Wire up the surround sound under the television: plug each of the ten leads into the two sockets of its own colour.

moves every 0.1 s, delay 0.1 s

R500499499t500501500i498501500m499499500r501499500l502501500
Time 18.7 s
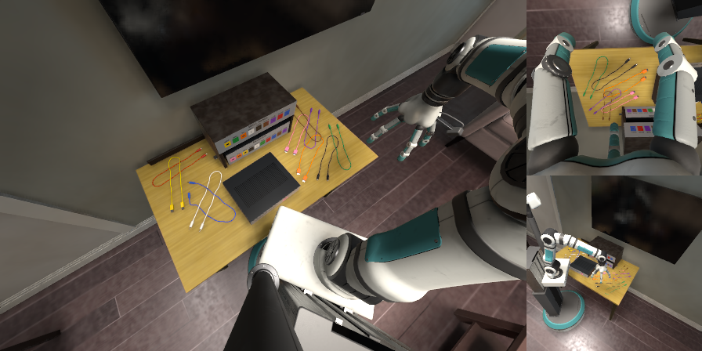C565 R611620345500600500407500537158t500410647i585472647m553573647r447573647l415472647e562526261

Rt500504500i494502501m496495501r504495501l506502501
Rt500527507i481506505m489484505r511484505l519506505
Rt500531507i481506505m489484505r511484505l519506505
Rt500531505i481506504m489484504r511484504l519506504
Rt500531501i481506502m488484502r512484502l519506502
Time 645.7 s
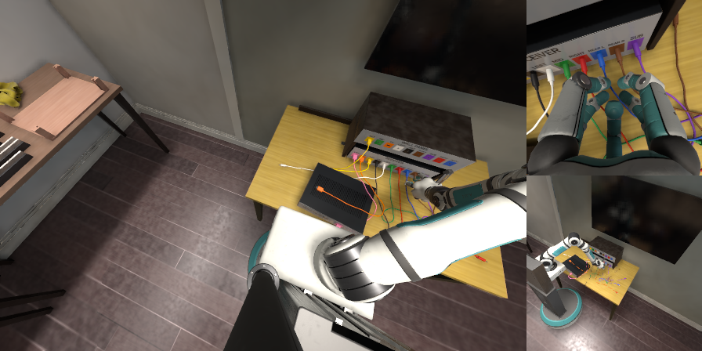C565 R686696326534580550496554416024t500478646i521493646m510513647r512483593l484495646e617558274

R534494462494525504500
R532494465494523502500
R530495467495522501500
R529496468495522500500
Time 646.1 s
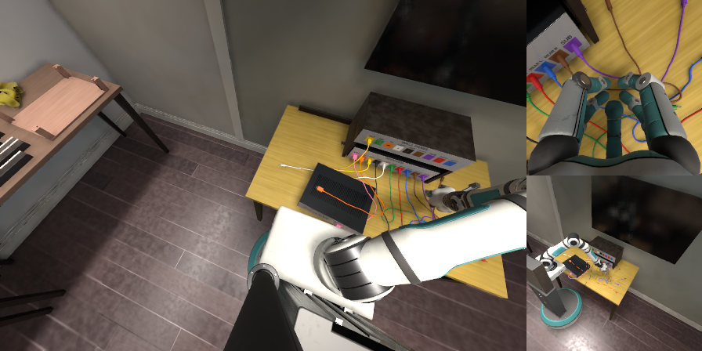C565 R700694309544585529464546419024t500478646i521493646m510513647r512483593l484495646e617558270

R527498467495523499500
R526500466495524499500
R525502465495525498500
R523504462495526497500
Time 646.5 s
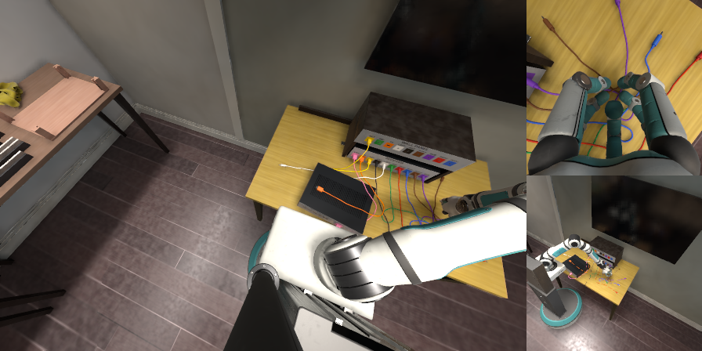C565 R712695294551586505438541433024t500478646i521493646m510513647r512483593l484495646e620561269

R523506460495527496500
R523508459495528494500
R524508459496528491500
R525508461497527487500
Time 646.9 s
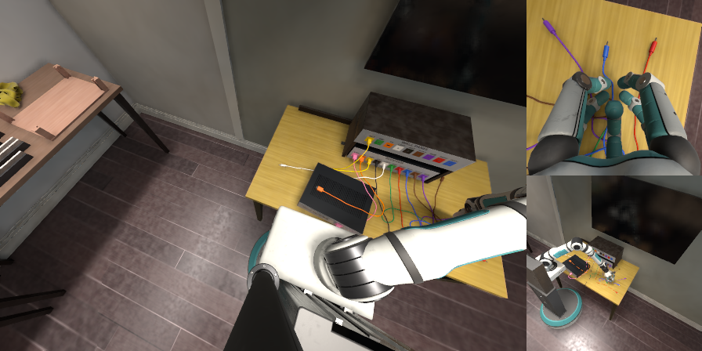C565 R722698275555581478419544461024t500478646i521493646m510513647r512483593l484495646e626569269

R524511466497525485500
R517518477498517488500
R509522487499509492500
R503515494
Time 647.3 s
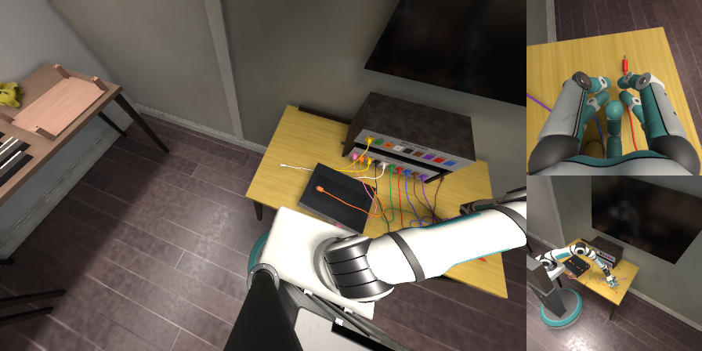C565 R731705264559570461420557482024t500478646i521493646m510513647r512483593l484495646e632582270

R499505499500501498500
R498499500
hold
hold
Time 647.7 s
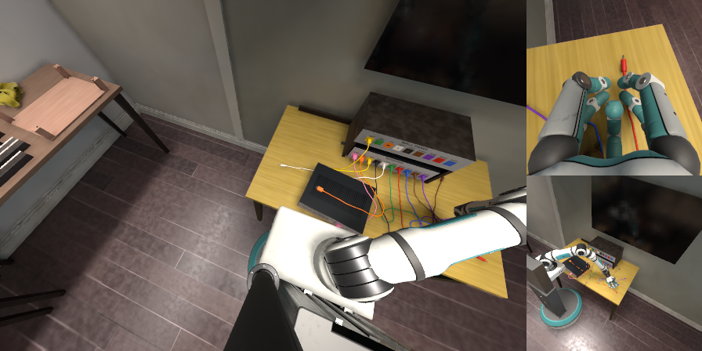C565 R731707264560569460421558483024t500478646i521493646m510513647r512483593l484495646e632583270

hold
hold
hold
R499499500
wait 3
R508504488500499500500
R517510476
R521512470500499500500
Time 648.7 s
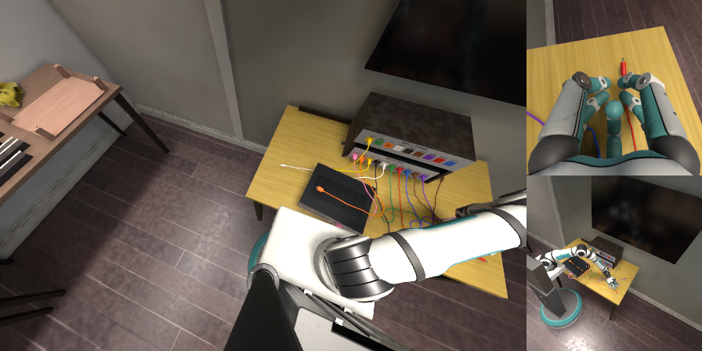C565 R735709259560569460421558482024t500478646i521493646m510513647r512483593l484495646e635587267

R519511473500498500500
R511510483
R503508495
R499505500
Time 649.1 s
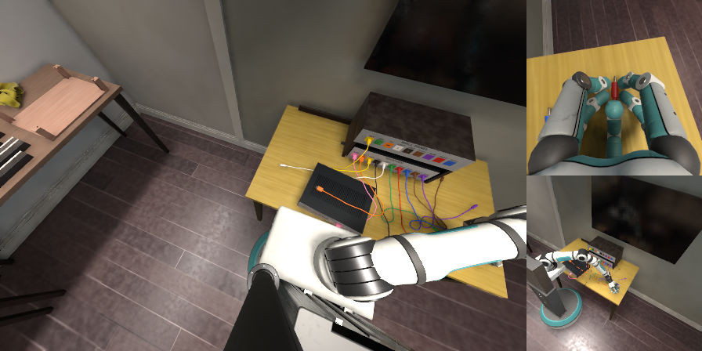C565 R740714251560570461421558480024t500478646i521493646m510513647r512483593l484495646e637593263

R499502500
Rm499501500l499500501
Rm498503500l499501502
Rm497504501l498502503
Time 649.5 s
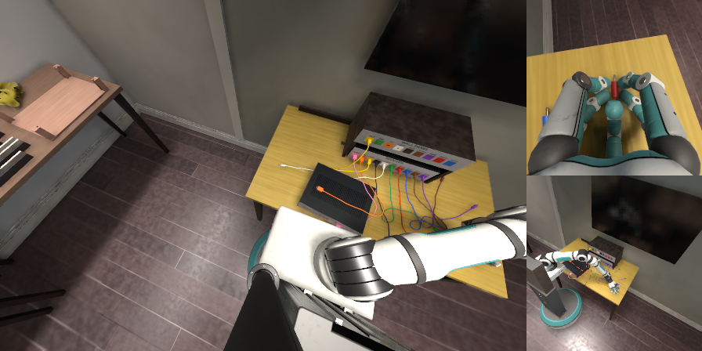C565 R740715251561569461421558480023t500478646i521493646m510512646r512483593l486494646e638593263

Rm497505501l496502503
Rm496506502l494503503
Rl492503502
hold
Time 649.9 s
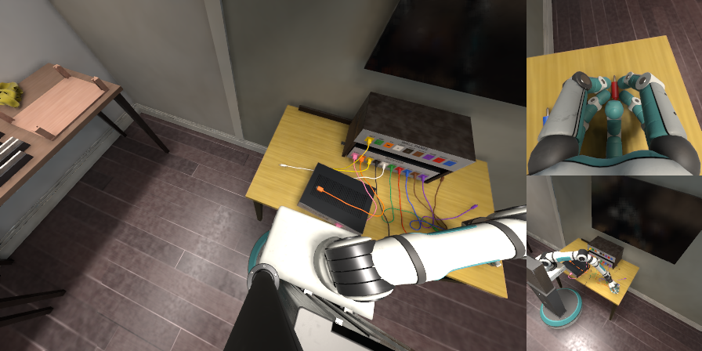C565 R741714251561569461421558480023t500478646i521493646m509513647r512483593l486495647e638593263

hold
R498504500m501500500l499499499
Rm502500500l499499499
Rm503501500l498499499
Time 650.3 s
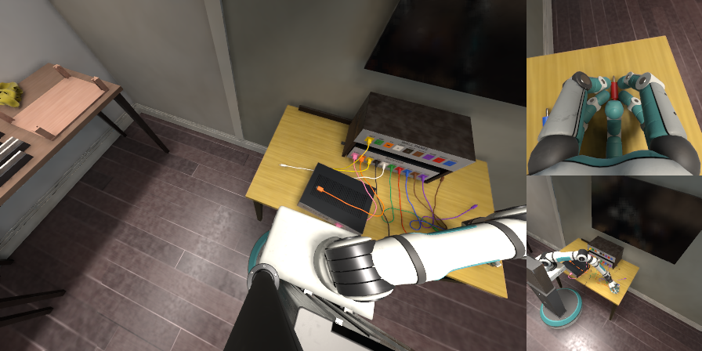C565 R741715251561569461421558480022t500478646i521493646m510511646r512483593l486494646e638594263

Rm502504501l496501500
Rm501507502l494503502
Rm500509503l493505503
hold
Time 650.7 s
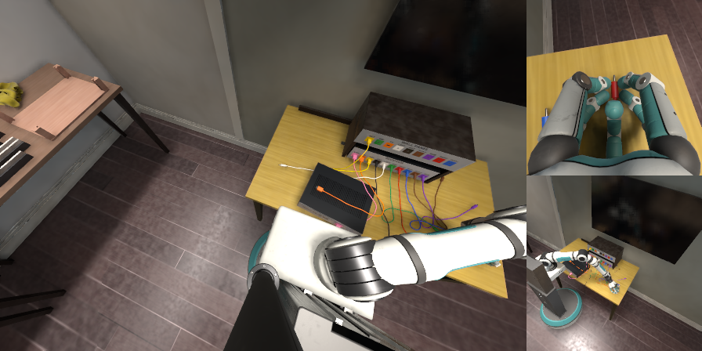C565 R741715251561569461421558480023t500478646i521493646m511512646r512483593l486494645e638594263

hold
Rm499501501l499500502
Rm494494499l508502499
Rm491489493l515505491
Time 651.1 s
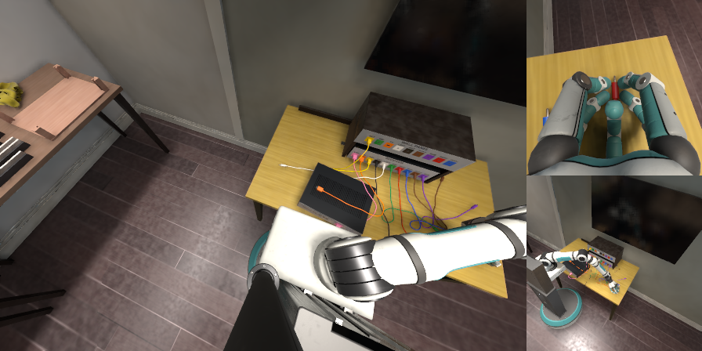C565 R741715251561569461421558480023t500478646i521493646m510511646r512483593l487494646e638594263

R498502499l512506492
Rm492496495l508506494
hold
Rm492498496l506507495
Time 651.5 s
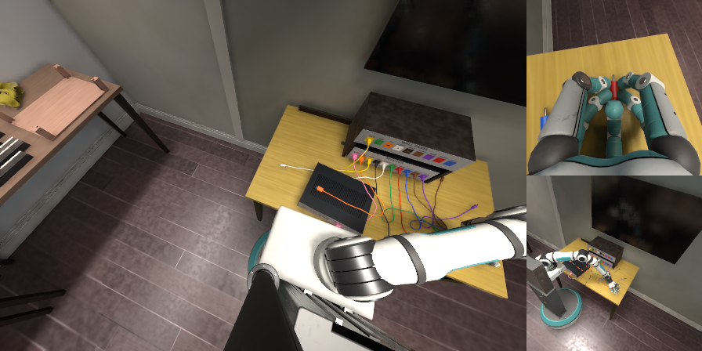C565 R740715251561569461421558480021t500478646i521493646m509508645r512483593l491495644e638594263

hold
hold
hold
hold
Rm489489489l515507489
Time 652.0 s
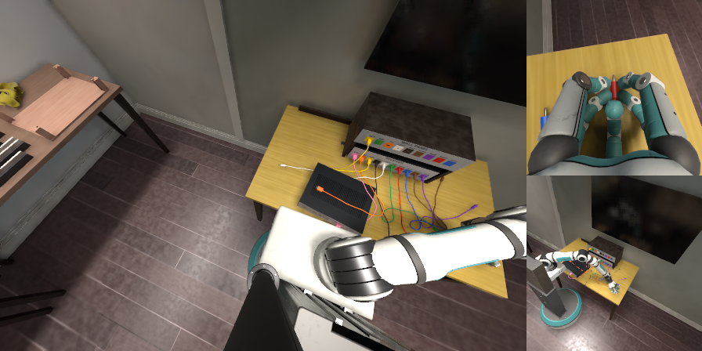C565 R740715251561569461421558480021t500478646i521493646m509508644r512483593l490495644e638594263

hold
Rm489489490l514507490
Rm489491491
Rm489492492
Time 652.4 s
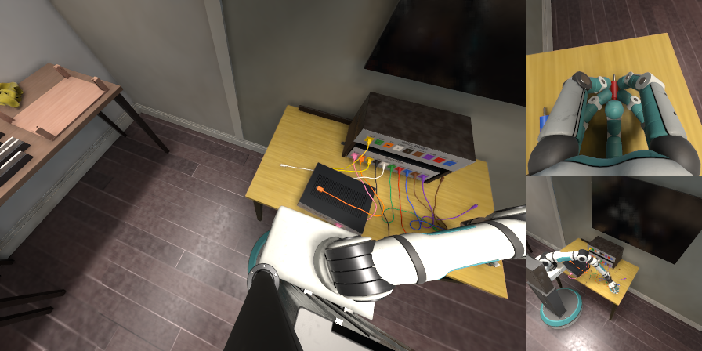C565 R740716251561570461421558480020t500478646i521493646m509507643r512483593l491494643e638594263

Rl513509490
hold
hold
hold
R499485500
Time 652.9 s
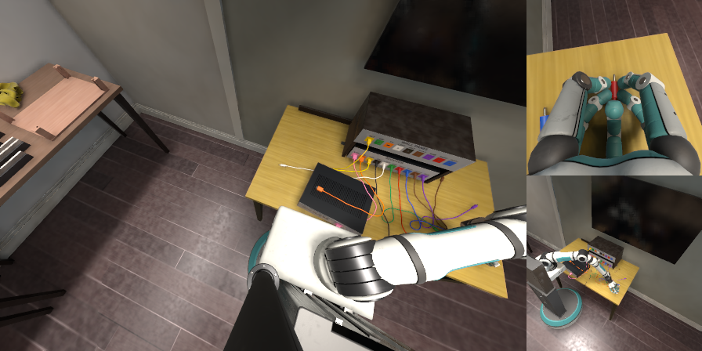C565 R740716251561570461421558480020t500478646i521493646m509507643r512483593l491494643e638594263

R498470501500499500500
R494461506500495502500
R488460510500492504500
R483462515500488505500
